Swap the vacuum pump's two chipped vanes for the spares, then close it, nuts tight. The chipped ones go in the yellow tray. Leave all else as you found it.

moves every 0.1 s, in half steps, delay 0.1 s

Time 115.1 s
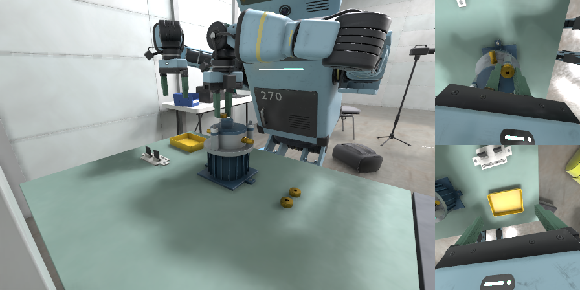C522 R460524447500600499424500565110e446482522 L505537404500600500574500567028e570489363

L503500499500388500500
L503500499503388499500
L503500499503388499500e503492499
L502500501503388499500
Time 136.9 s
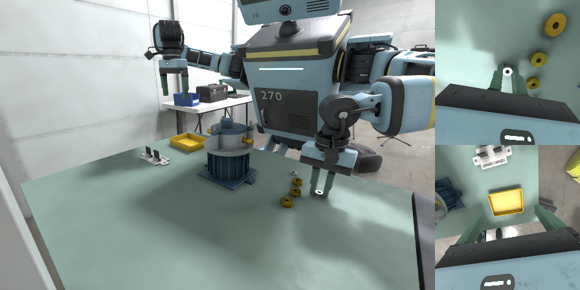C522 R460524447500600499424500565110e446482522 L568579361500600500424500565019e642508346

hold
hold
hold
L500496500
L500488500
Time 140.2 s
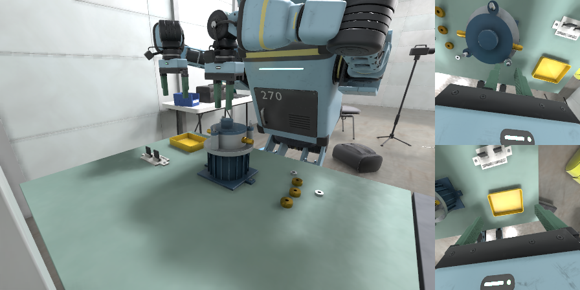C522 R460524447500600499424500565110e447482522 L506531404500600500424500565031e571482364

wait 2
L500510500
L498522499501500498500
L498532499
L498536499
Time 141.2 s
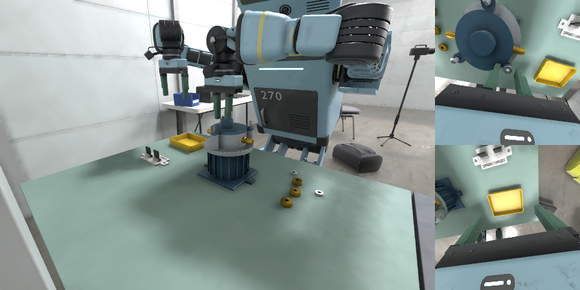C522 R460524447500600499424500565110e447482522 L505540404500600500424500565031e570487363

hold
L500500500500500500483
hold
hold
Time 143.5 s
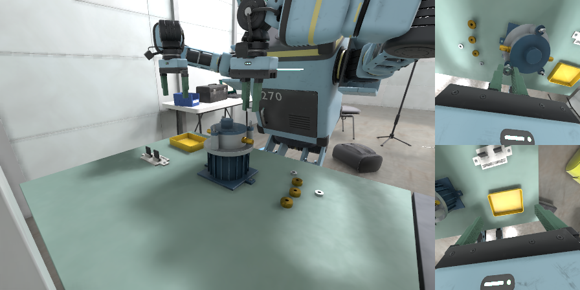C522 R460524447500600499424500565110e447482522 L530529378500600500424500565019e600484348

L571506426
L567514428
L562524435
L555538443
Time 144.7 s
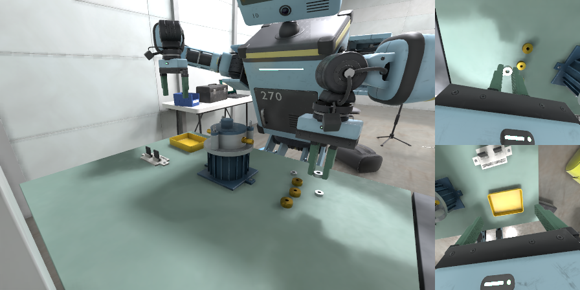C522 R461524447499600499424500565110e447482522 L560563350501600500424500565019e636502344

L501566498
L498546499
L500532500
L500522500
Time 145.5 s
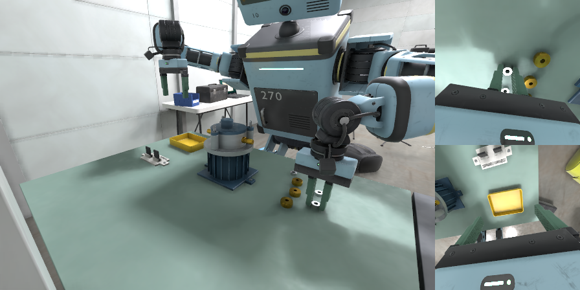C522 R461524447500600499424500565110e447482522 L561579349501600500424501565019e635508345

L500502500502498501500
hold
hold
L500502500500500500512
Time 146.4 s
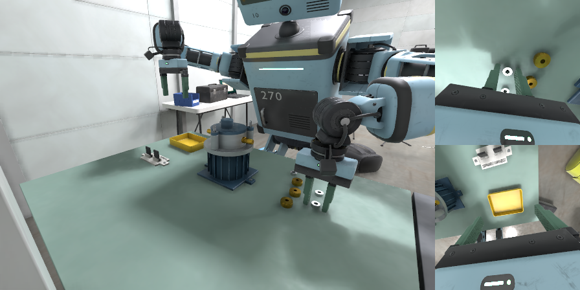C522 R460524447500600499424500565110e447482522 L561579349500600501424500564031e636508345

L500464500
L499440502
L496420504500500500519e501466498
L490408511e490458497
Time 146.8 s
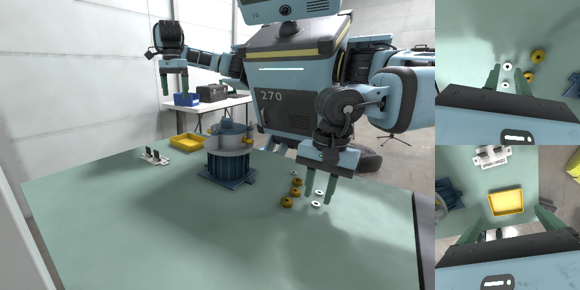C522 R460524447500600499424500565110e447482522 L560567350500600501423500564032e636503344

L480402517e479456496
L472404524
L466408528
L462414532
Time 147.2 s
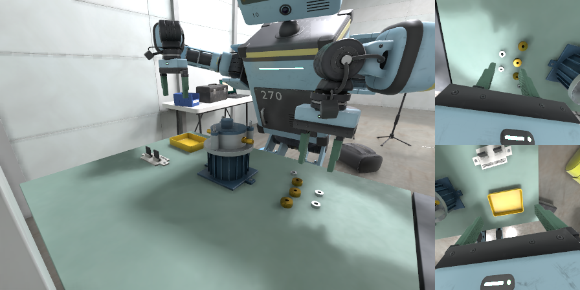C522 R460524447500600499424500565110e447482522 L555549353500600501423500564050e631495344

L455424536500502500500
L449438539
L439454546e428466506
L430470550
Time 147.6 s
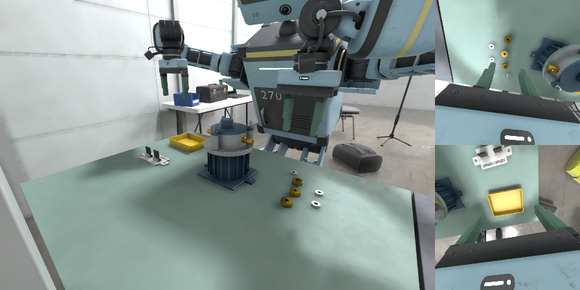C522 R461524447499600499424500565110e447482522 L543532362500600500424500565050e617487344

L425484556
L419492558500500500500
L416498561
L415502563e405492533
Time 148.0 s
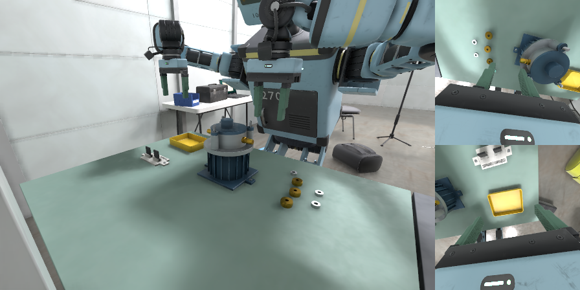C522 R460524447499600499424500565110e447482522 L526530375500600500424500565050e597485349

L419502558e414490538
L429502552e423494538
L445502539e444496532
L464502527
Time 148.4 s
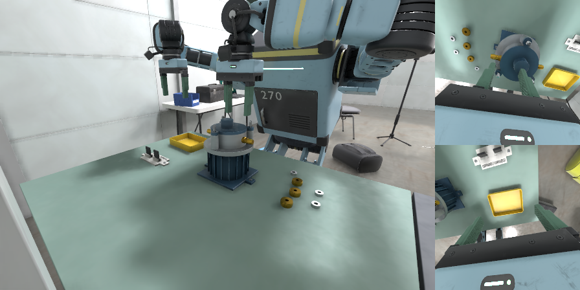C522 R460524447500600499424500565110e447482522 L512530385501600500424500565050e581483356

L479498514
hold
hold
hold
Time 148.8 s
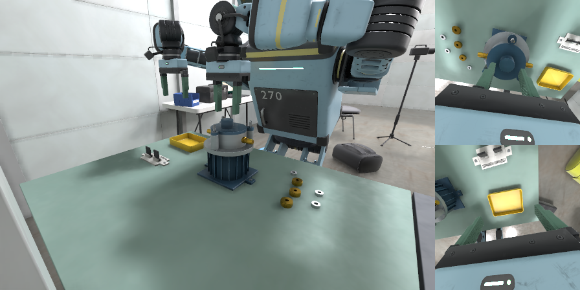C522 R460524447500600499424500565110e447482522 L508530388500600500424500565050e578483358

hold
hold
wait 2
Re499510497 L500510500
L501522498
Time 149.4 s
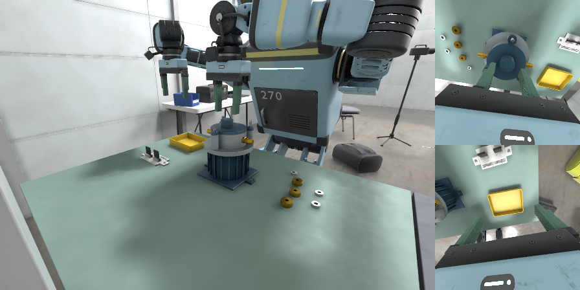C522 R461524447500600499424500565110e447482522 L508532388500600500424500565050e578484358

L501532498
L500532500
L500534500
L500526500
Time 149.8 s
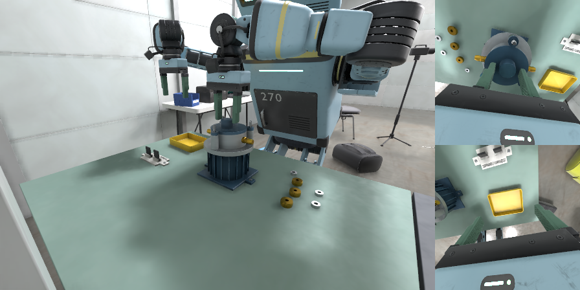C522 R460524447500600499424500565110e446483522 L508538387500600500424500565050e578488357

L500514500
hold
hold
L500500500500500500470
hold
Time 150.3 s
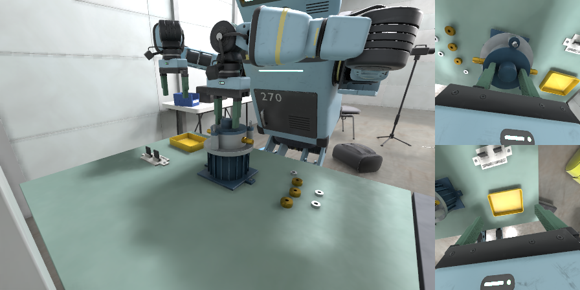C522 R460524447500600499424500565110e446483522 L508540387500600500424500565046e578489357

hold
hold
hold
hold
L500488500
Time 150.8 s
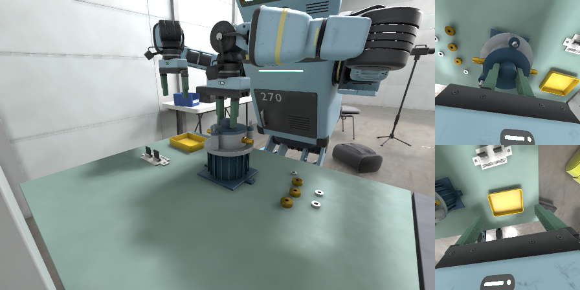C522 R460524447500600499424500565110e446483522 L508540387500600500424500565035e578489357

L500476500
L500464500
L500456500
L502456496
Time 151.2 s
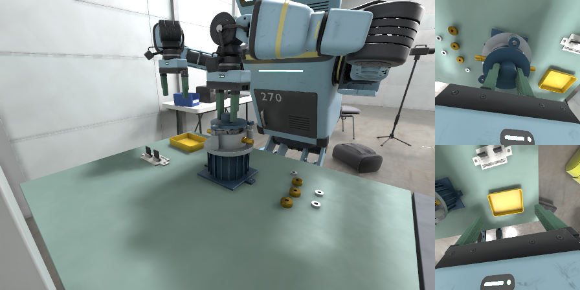C522 R460524447500600499424500565110e446483522 L508533387500600500424500565035e578486357

L502462492
L504470478
L505476462e513482496
L507486436
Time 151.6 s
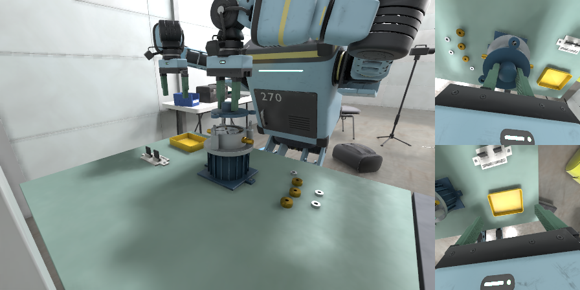C522 R460524447500600499424500565110e446483522 L509526381500600500424500565035e580483357

L511494411
L514498395
L516502392
L514504395
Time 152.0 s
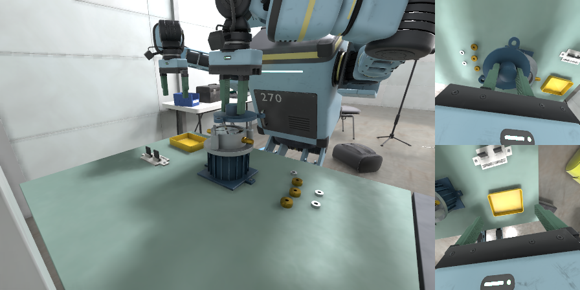C522 R460524447500600499424500565110e446483522 L512526362500600500424500565035e587484353

L513510402e521502490
L511524416
L508540430
L504564451
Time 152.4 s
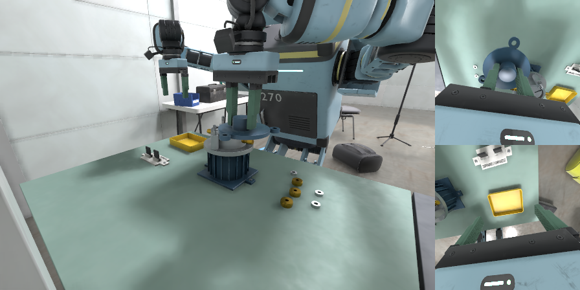C522 R460524447500600499424500565110e446483522 L515532343500600500424500565035e590487351

L503578468
L502592483
L500600491
L499602497e501546498
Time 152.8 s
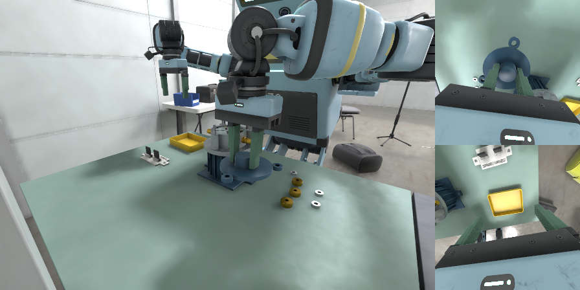C522 R460524447500600499424500565110e446483522 L515551338501600500424500565035e591498350

L498596499e502542501
L498584499e501538503
L500572500e496536503
L500550500e496524503
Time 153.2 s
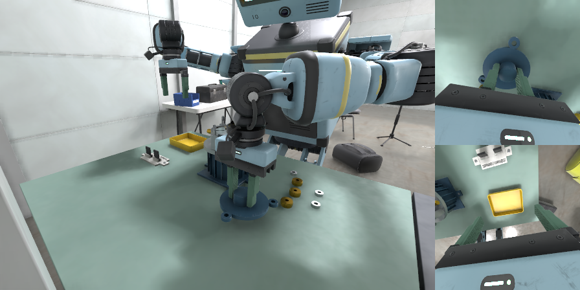C522 R460524447500600499424500565110e446483522 L515572338501600500424500565035e590506350

L499532502502498501500
L498518499
L500518500500500500500
hold
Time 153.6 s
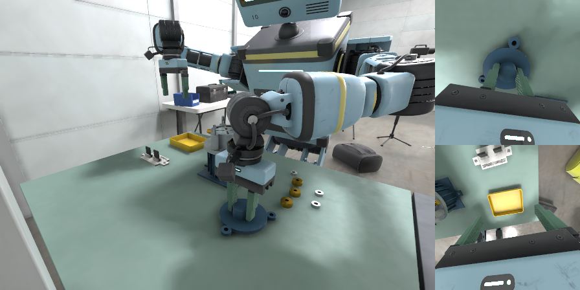C522 R460524447500600499424500565110e446483522 L515576338500600500423500564035e590509350

hold
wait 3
L500502500500500500515
hold
hold
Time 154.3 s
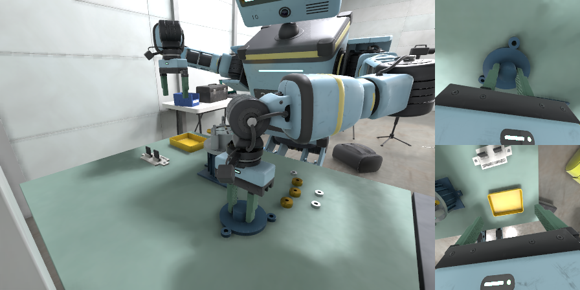C522 R460524447500600499424500565110e446483522 L515577338500600500424500564046e590509350

hold
L500494500
L502482501
L502460501
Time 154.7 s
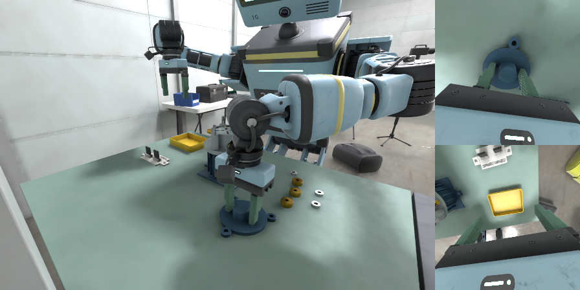C522 R460524447500600499424500565110e446483522 L515576338500600500424500564050e590509350

L500434500
L500412500500500500540
L501398503500500500540e504446497
L502394505500500500540e498444499
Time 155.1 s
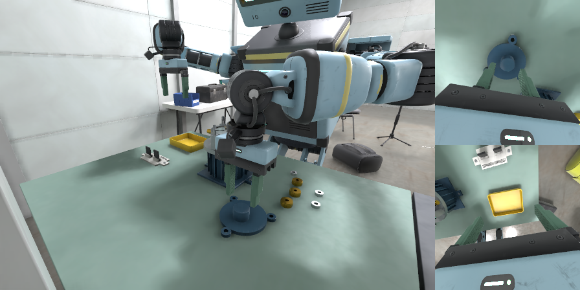C522 R460524447500600499424500565110e446483522 L515558338500600500423500564070e591500349

L501394507500500500540e496444503
L500404518e496454504
L496416531e492458507
L496440549e492468507
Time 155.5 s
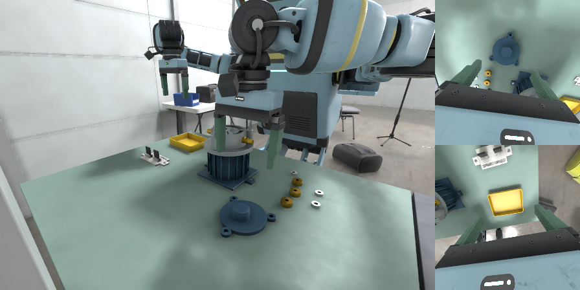C522 R461524447500600499424500565110e446483522 L515539341500600500423500564110e591490350

L494456566
L493476586
L488490599
L488500608501502498500
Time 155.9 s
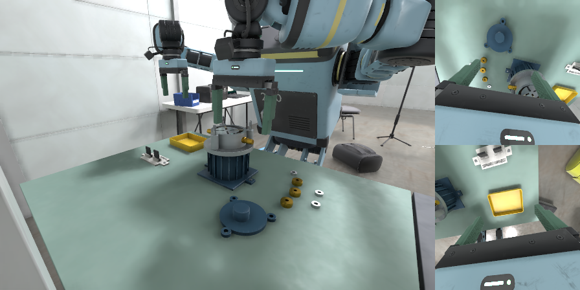C522 R461524447500600499424500565110e446483522 L513530360500600500423500564110e588486352

L490502609e468494515
L490502605e470490519
L491502594
L492502574
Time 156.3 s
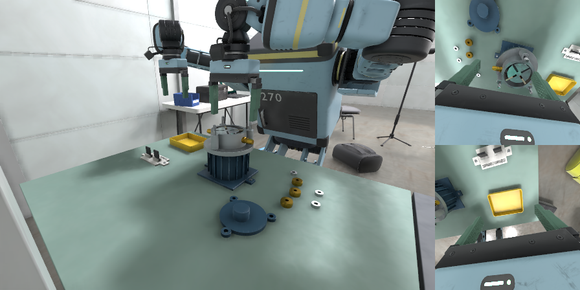C522 R460524447500600499424500565110e446483522 L510530379500600500424500565110e582485356

L494500548
L497500528
hold
hold
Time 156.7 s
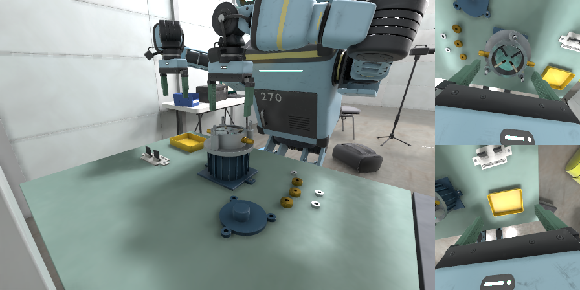C522 R460524447500600499424500565110e446483522 L509531389500600500424500565110e579485358

hold
hold
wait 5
L500510500
L500522500500498500500
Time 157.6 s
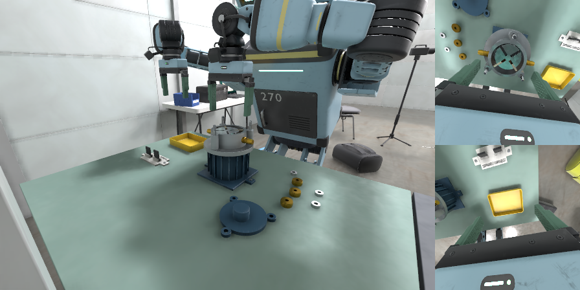C522 R460524447500600499424500565110e446483522 L509531389500600500424500565110e579485357

L500536500
L498542499
L498544499
L500540500
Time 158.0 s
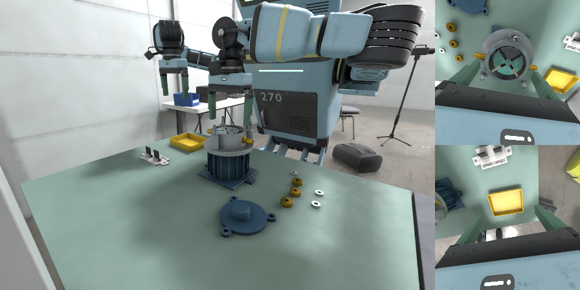C522 R460524447500600499424500565110e446483522 L509540389500600500423500564110e579490357

L500534500
L500524500e504506497
L500514500
L500504500
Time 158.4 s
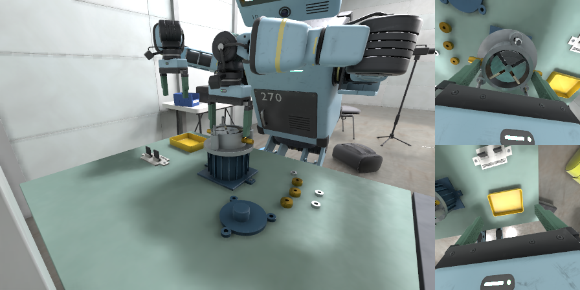C522 R460524447500600499424500565110e446483522 L509545389500600500423500564110e579492356

hold
L500498500500500500480
hold
L500500500
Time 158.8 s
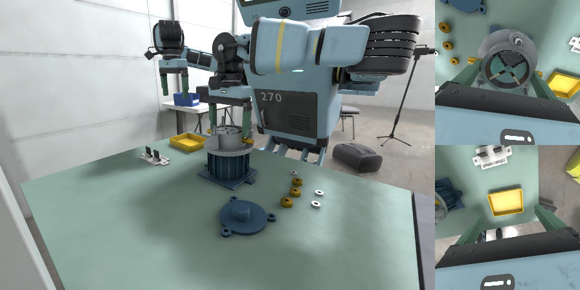C522 R460524447500600499424500565110e446483522 L509545389500600500423500564104e579492356

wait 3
L500488500
L500476500
L500462500
L502452501
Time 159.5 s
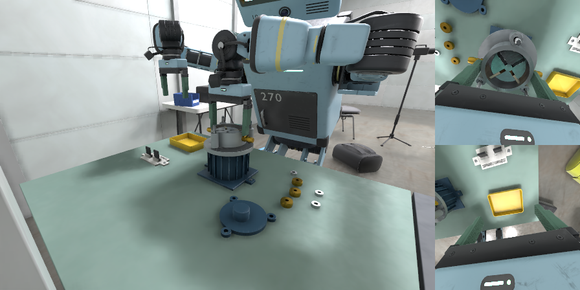C522 R460524447500600499424500565110e446483522 L509542389500600500423500564104e579490356

L500448500
L499450502
L500454500
L502454501
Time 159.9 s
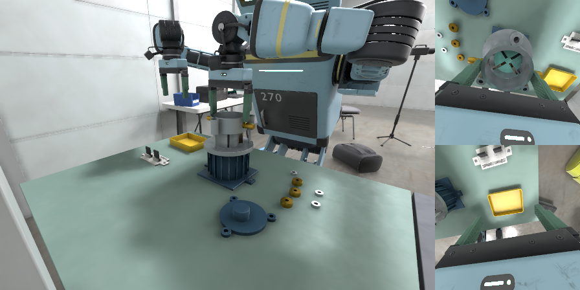C522 R460524447500600499424500565110e446483522 L509532389500600500423500564104e579485357

L503456499
L506458496e505476503
L518466491e518476496
L530474484
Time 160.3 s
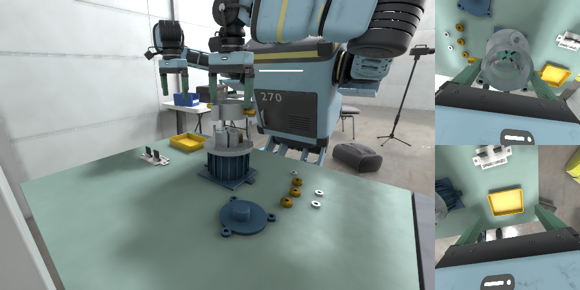C522 R460524447500600499424500565110e446483522 L510523388500600500423500564104e580481358

L552486472
L569494461
L579498454
R503500499500502500460 L579496454
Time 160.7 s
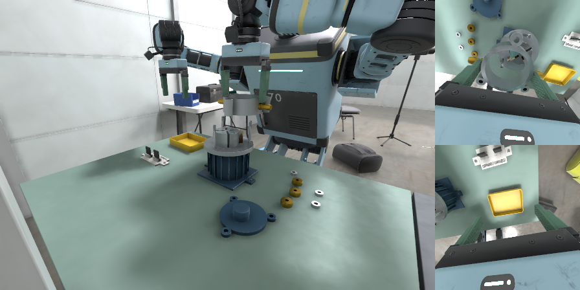C522 R460524447500600499424500565110e446483522 L525521380500600500423500564104e594481351

R504500496500510500460 L578496456e582502474
R512500490500522500460 L579498459
R521500479500542500460 L580498457
R533500470500560500460e501478462 L578498456
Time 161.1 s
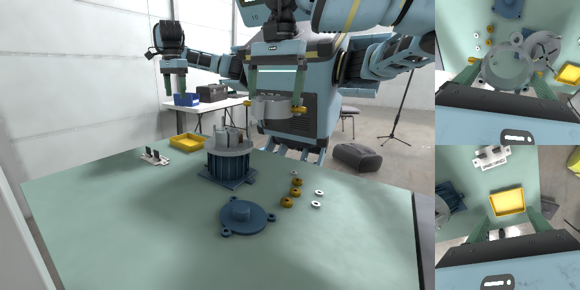C522 R462524445500600499432501574066e446482519 L540521372500600500423500564104e612483346

R540502460502576501460 L579498454
R547502454502586501500 L578498456
R550504454500592500500 L578498456
R547502454500594500500e510470445 L578498456
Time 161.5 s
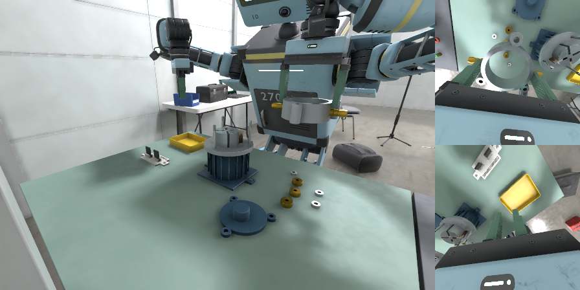C522 R471525436499600500484500599019e447477507 L557521363500600501423499564104e631486345

R547500454500594500500e515464443 L576498460
R550500454500592500500 L568496462
R548502453500592500500 L550496471498500499500
R547502454499592502500 L531498482
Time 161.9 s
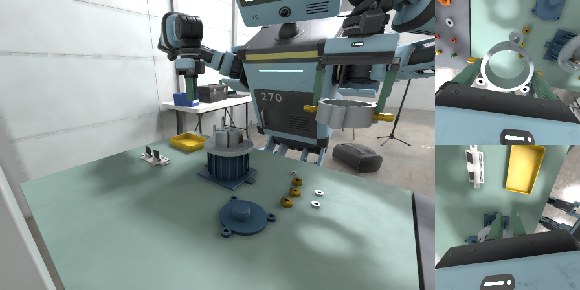C522 R482525426500600501551500586019e450471494 L572521354500600501423500564104e646489347

R547502454499594502500e526468444 L515498492
R547500454500594500500e530468445
R547500454500594500500e534468445 Le502494501
R547502454499592502500e536470446
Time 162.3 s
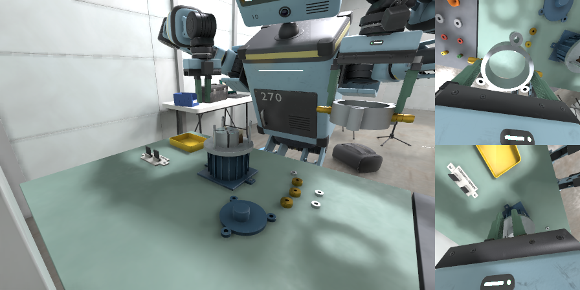C522 R492525416500600501594500534019e457464482 L575521353500600500423500564104e648489348

R548500453497592501500e539470448
R548502453497592501500e544472448
R548502453500592500500e547474447
R547502454500592500500e550474449
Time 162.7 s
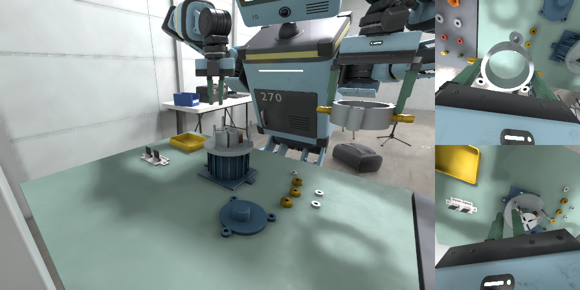C522 R503526406500600500594500466019e466458470 L575521353500600500423500564104e648489348

R547500454499594502500
R549502455499592502500e543496450
R547502454500590500500e542502452
R544504457500586500500
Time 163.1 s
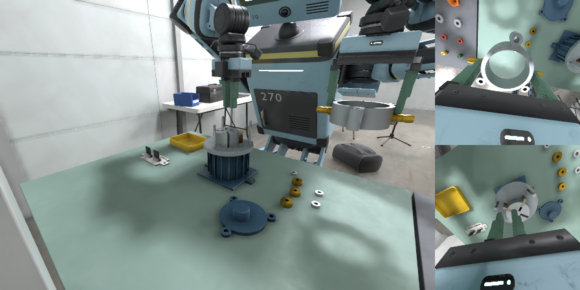C522 R513526396500600500551500414019e476455459 L575521353500600500423500564104e648489348

R535512466500566500500
R524520479497544501500
R512526490498522499500
R503524499500508500500
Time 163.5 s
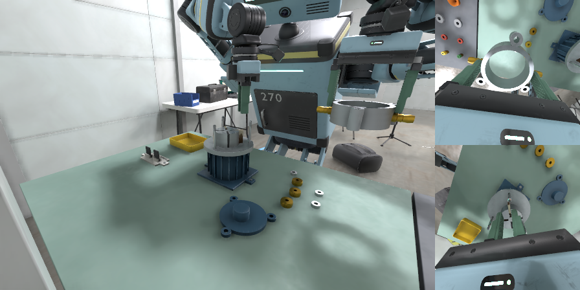C522 R520530389500600500509500400019e483455454 L575521353500600500423500564104e648489348

R500514500
R500504500
hold
hold
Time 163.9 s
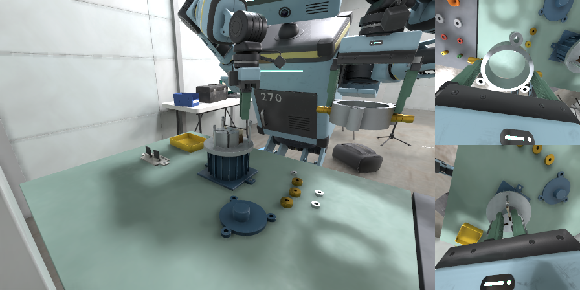C522 R520532389500600500508500400019e483456453 L575521353500600500423500564104e648489348

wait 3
R500510500
R500522500
R500534500
R500540500
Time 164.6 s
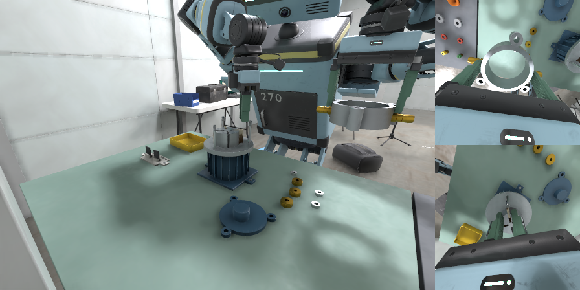C522 R520536389500600500508500400019e483458452 L575521353500600500423500564104e648489348

R500542500
R500538500
R499530502
R499524502
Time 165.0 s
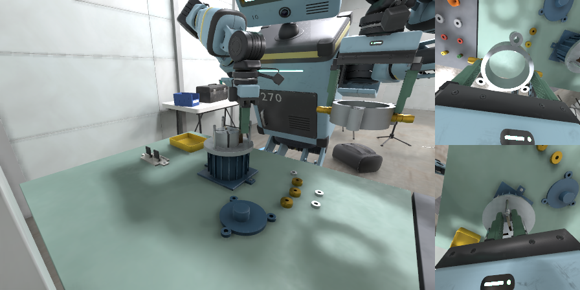C522 R520544389500600500508500400019e482461450 L575521353500600500423500564104e648489348

hold
R500504500
hold
R500500500500500500481
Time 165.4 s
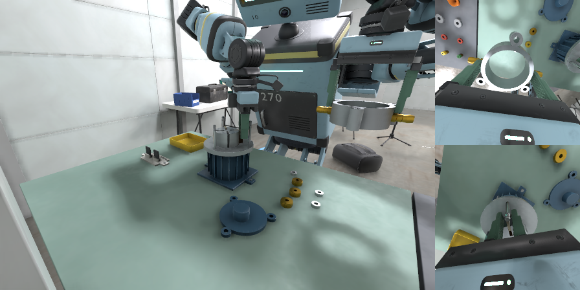C522 R520546389500600500508500400019e482462449 L575521353500600500423500564104e648489348

hold
hold
hold
hold
hold
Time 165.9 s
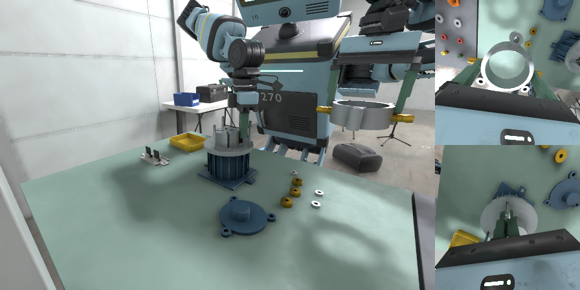C522 R520546389500600500508500400004e482462449 L575521353500600500423500564104e648489348

R500488500
R500474500
R500460500
R500450500
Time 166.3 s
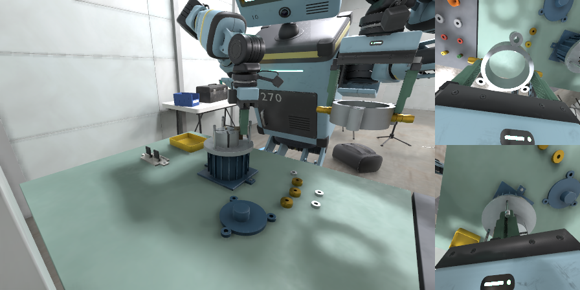C522 R520541389500600500508500400004e482460451 L575521353500600500423500564104e648489348

R500446500
R500446500
R497448501
R496452503500496500500
